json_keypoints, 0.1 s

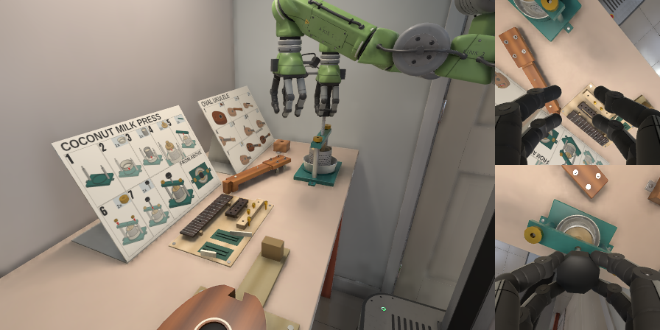R 465 -78 228, 0 0 -100, 40 -92 0, 28, tips 19 -22 146, 18 22 146, -18 23 146, -18 -21 146. L 535 133 270, 0 0 -100, -68 74 0, 36, tips 19 26 147, 18 -26 147, -18 -26 146, -18 26 146. Base. Camera 319 880 440, 38 -84 -40, -91 -41 -1
{"right": {"points": [464.6, -78.0, 348.1, 455.1, -56.3, 228.0, 474.4, -100.3, 228.2], "thumb": [18.7, -22.0, 146.0], "index": [18.4, 22.1, 146.2], "middle": [-18.4, 23.1, 145.9], "ring": [-18.4, -21.1, 145.8]}, "left": {"points": [535.3, 132.9, 389.6, 516.0, 153.8, 269.7, 553.8, 112.5, 269.5], "thumb": [18.8, 25.7, 147.0], "index": [18.4, -26.3, 146.9], "middle": [-18.4, -26.5, 146.1], "ring": [-18.4, 26.3, 146.0]}, "base": [0.0, 0.0, 0.000]}

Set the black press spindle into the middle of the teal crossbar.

{"right": {"points": [464.8, -78.4, 343.5, 458.4, -63.5, 223.5, 471.8, -93.8, 223.6], "thumb": [17.3, -3.6, 139.6], "index": [20.4, -6.9, 132.2], "middle": [-16.4, -3.9, 135.0], "ring": [-16.4, 5.9, 133.8]}, "left": {"points": [535.4, 132.9, 389.5, 515.9, 154.0, 269.7, 554.0, 112.4, 269.4], "thumb": [18.7, 25.9, 147.0], "index": [18.4, -26.2, 147.0], "middle": [-18.4, -26.8, 146.2], "ring": [-18.4, 26.6, 146.1]}, "base": [0.0, -0.1, 0.000]}
